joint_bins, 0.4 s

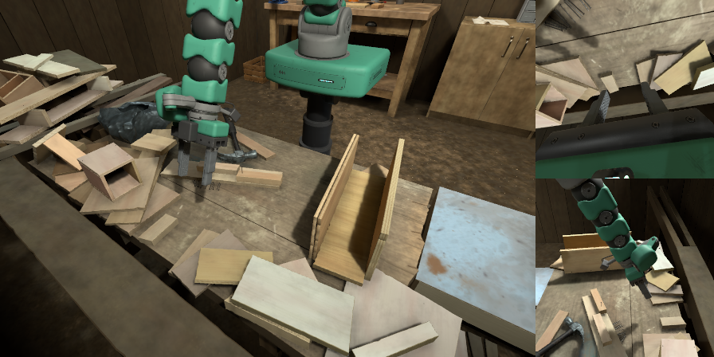R joints -3 16 4 26 -20 2 11, 664 9 126, 42 4 -91, -7 100 1, 57. Torso joints 338. Camera 956 396 478, -65 -44 -62, -55 83 -2

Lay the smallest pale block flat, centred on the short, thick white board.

111 141 157 113 112 133 99 131 128
